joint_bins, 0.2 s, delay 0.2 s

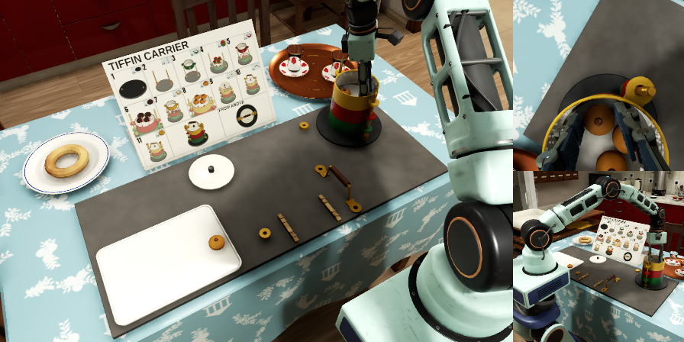R joints 23 58 1 62 -14 65 -60, 581 -289 146, -16 -16 -97, -70 71 0, 41. Torso joints 392. Base. Camera -45 368 829, 58 -29 -76, -47 -88 -2

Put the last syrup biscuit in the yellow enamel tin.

128 125 128 128 128 131 127 94 128 128 128 128
